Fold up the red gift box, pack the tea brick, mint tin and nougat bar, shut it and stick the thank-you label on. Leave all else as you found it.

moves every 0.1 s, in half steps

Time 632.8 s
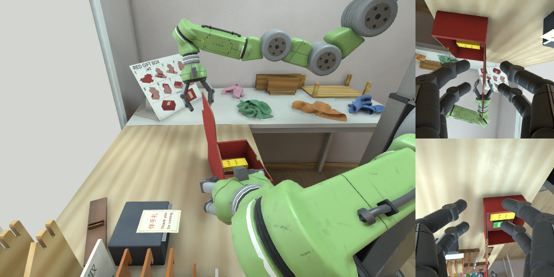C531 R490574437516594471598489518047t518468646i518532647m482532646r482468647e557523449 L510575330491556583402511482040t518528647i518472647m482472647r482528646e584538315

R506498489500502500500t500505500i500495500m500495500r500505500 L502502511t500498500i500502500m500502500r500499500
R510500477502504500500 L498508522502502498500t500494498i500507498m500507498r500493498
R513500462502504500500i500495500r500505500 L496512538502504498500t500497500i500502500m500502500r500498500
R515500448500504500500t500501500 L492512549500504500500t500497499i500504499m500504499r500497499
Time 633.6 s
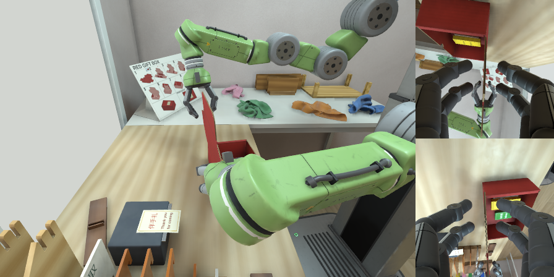C531 R494574421515595472598489515032t518476646i518524646m482524646r482476646e561525441 L507578344493555583402512484034t518525647i518475647m482475647r482525646e583542322

R505498485 L502498514
hold
Rr500499500 L502498500
hold
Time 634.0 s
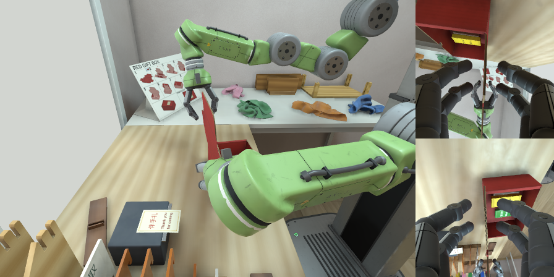C531 R494574418515595472598489515034t518475647i518525647m482524646r482475647e561525440 L507578347493555583402512484034t518525647i518475647m482475647r482525646e583543323

Rt500503500i500497500m500498500r500503500 Lt500497500i500503500m500503500r500498500
Rt500506500i500495500m500496500r500505500 Lt500494500i500505500m500505500r500495500
Rm500496500 L504498501i500505500m500505500
Rt500506500i500495500m500496500r500505500 Lt500494500i500505500m500505500r500495500
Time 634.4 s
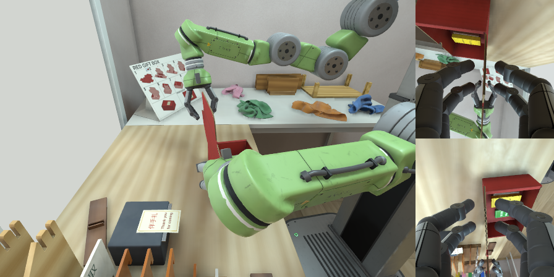C531 R494574418515595471598489515025t518480647i518521647m482521646r482479647e561525441 L507578347493555583402512484025t518520647i518479647m482479647r482521646e583543323

Rt500505500i500495500m500496500r500505500 Lt500494500i500505500m500505500r500495500
Rt500505500i500495500m500496500r500505500 Lt500494500i500505500m500505500r500495500
Rt500505500i500495500m500496500r500505500 Lt500494500i500505500m500505500r500495500
Rt500505500i500495500m500496500r500505500 Lt500494500i500505500m500506500r500495500
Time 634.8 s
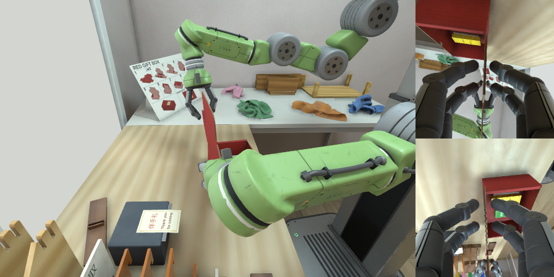C531 R494574418515595471598489515014t518486647i518516647m482517646r482485647e561525441 L507578347493555583402512484012t518513647i518484647m482484647r482516647e583543323

Rt500505500i500495500m500496500r500505500 Lt500494500i500505500m500506500r500495500
Rt500505500i500495500m500496500r500505500 Lt500494500i500506500m500506500r500495500
Rt500505500i500495500m500496500r500505500 Lt500495500i500506500m500506500r500495500
Rt500505500i500495500m500496500r500505500 Lt500499500i500506500m500503500r500495500
